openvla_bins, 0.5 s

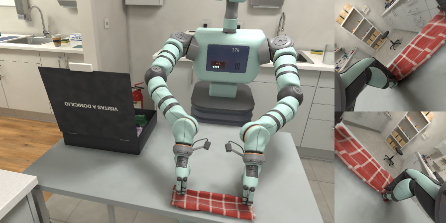R 49 255 817, -2 93 37, -21 35 -91, 1, tips 12 29 106, 16 42 105, 4 42 105. L 240 273 782, -2 93 37, 20 -36 91, 0, tips 12 -30 106, 16 -44 106, 4 -43 106. Base. Camera 598, 1 -90 -43

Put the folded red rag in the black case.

128 115 120 122 128 129 0 128 128 128 128 128 128 128 128 128 128 115 121 121 127 129 0 128 128 128 128 128 128 128 128 128 128 128 128
